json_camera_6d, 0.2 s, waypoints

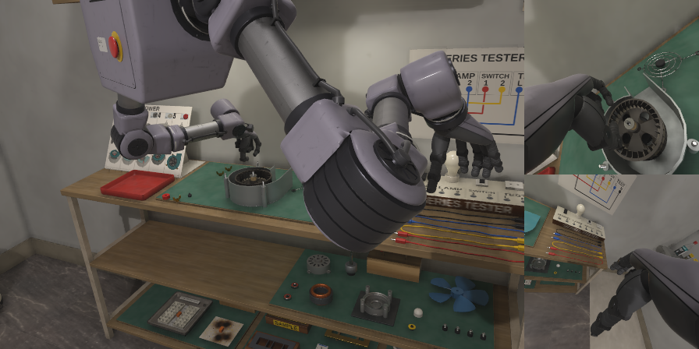R 348 5 784, 8 92 38, 82 -28 50, 96, tips 15 -12 123, 26 105 124, 5 106 125, -16 106 122, -40 102 103. L -41 -55 1492, 9 91 40, -43 40 -81, 18, tips 15 -23 108, 23 -69 110, 5 -43 74, -11 -40 66, -27 -37 59. Base. Camera 667, -8 -92 -38
{"right": {"position": [0.348, 0.005, 0.784], "rotation": [-0.566, -0.274, 0.777, 0.821, -0.276, 0.500], "gripper": 0.096, "thumb": [0.015, -0.012, 0.123], "index": [0.026, 0.105, 0.124], "middle": [0.005, 0.106, 0.125], "ring": [-0.016, 0.106, 0.122], "little": [-0.040, 0.102, 0.103]}, "left": {"position": [-0.041, -0.055, 1.492], "rotation": [0.899, 0.101, -0.426, -0.428, 0.402, -0.809], "gripper": 0.018, "thumb": [0.015, -0.023, 0.108], "index": [0.023, -0.069, 0.110], "middle": [0.005, -0.043, 0.074], "ring": [-0.011, -0.040, 0.066], "little": [-0.027, -0.037, 0.059]}, "base": [0.000, 0.000, 0.000]}

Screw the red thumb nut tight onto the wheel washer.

{"right": {"position": [0.348, 0.005, 0.784], "rotation": [-0.566, -0.275, 0.777, 0.821, -0.276, 0.500], "gripper": 0.096, "thumb": [0.015, -0.012, 0.123], "index": [0.026, 0.105, 0.124], "middle": [0.005, 0.106, 0.125], "ring": [-0.016, 0.106, 0.122], "little": [-0.040, 0.102, 0.103]}, "left": {"position": [-0.041, -0.055, 1.493], "rotation": [0.899, 0.101, -0.426, -0.429, 0.402, -0.809], "gripper": 0.026, "thumb": [0.015, -0.018, 0.116], "index": [0.024, -0.078, 0.120], "middle": [0.005, -0.044, 0.086], "ring": [-0.012, -0.040, 0.065], "little": [-0.027, -0.037, 0.059]}, "base": [0.000, 0.000, 0.000]}
